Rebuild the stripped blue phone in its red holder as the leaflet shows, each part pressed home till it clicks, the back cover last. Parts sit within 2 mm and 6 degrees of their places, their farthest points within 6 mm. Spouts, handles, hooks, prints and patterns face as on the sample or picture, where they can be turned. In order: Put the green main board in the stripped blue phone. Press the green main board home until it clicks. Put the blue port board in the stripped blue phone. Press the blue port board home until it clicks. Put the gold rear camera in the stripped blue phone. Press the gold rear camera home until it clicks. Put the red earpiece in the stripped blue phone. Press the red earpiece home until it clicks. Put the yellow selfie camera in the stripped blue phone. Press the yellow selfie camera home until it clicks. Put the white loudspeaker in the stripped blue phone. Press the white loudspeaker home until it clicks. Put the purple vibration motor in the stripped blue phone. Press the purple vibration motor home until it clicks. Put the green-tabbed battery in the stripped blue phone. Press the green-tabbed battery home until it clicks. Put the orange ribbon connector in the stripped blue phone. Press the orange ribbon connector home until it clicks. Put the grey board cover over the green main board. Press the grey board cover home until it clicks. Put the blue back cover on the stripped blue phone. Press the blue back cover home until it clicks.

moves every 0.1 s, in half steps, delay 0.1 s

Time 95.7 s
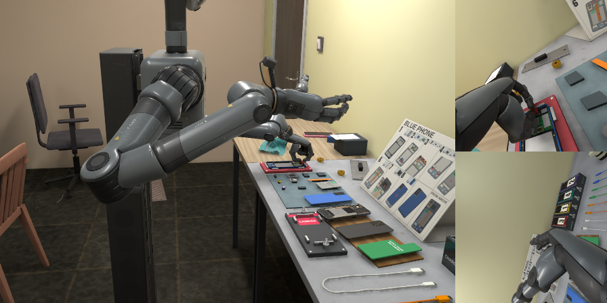C518 R564547508560483578576542451096t517487622i529606623m506607625r482607621e441583457 L583649665511599502405511469000t517466608i525446609m506456565r487459558e465605671

L501506498
hold
hold
hold
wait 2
Lt500498500i500502499
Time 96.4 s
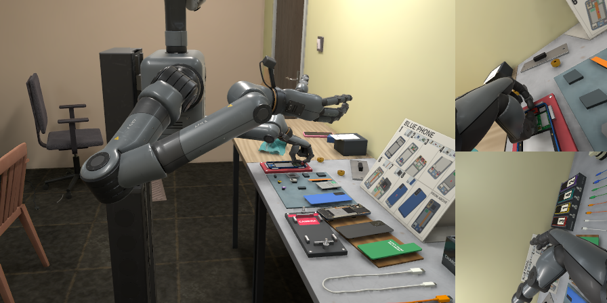C518 R564547508560483578576542451096t517487622i529606623m506607625r482607621e441583457 L583650665511599502405511469000t517466608i525446609m506456565r487459558e465605671

Lt500499500i500501500
Lt500501500i500499500
Lt500502500i500498500
Lt500503500i500497500
Lt500504500i500493500m500500504r500501503
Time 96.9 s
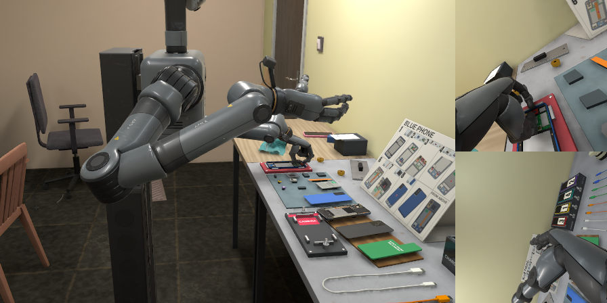C518 R564547508560483578576542451096t517487622i529606623m506607625r482607621e441583457 L583650665511599502405511469001t517467608i525444609m506456565r487459558e465605671

Lt500502500m500500506r500501506
Lm500501507
Lm500500505r500500505
Lm500500504
Lr500500502
